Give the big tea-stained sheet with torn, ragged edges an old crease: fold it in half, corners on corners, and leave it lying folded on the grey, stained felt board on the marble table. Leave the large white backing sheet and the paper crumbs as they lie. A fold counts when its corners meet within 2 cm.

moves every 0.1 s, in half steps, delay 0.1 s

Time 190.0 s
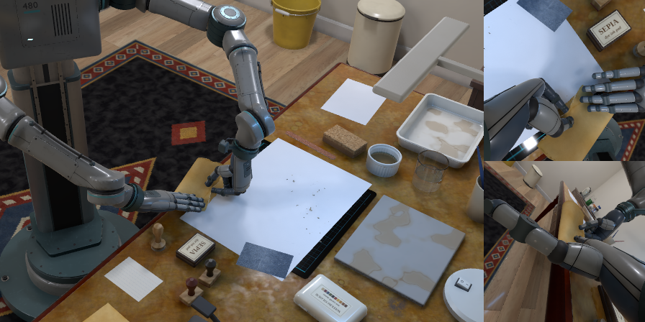C540 R473780529524597492579485560093t623508534i527641591m505650596r483641593l461620581e372703547 L501768552431566530450426545000t514467623i518449619m507467571r492471564l483469556e503699633

Lt498508500
Lt499508500
Lt499508500
Lt499508500
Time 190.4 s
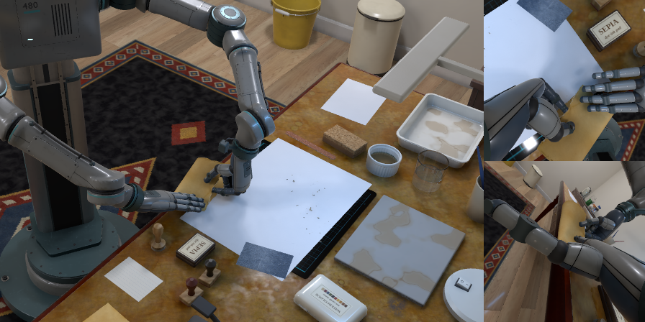C540 R473780529524597492579485560093t623508534i527641591m505650597r483641593l461620581e372703547 L501768552431566530450426545003t512476623i518450619m507467571r492471564l483469556e503699633

Lt499508500
Lt499507499
hold
hold
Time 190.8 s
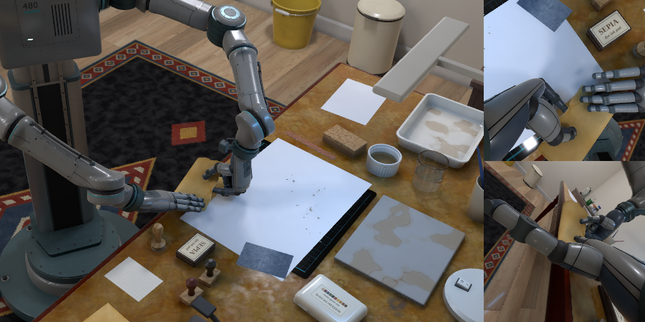C540 R473780529524597492579485560093t623508534i527641591m505650597r483641593l461620581e372703547 L501768552431566530450426545011t511485623i518450619m507467571r492471564l483469556e503699633

Lt500500499
L505500497t500499499
L511496493
L516494487498500499500t500499500
L520492485497500495500
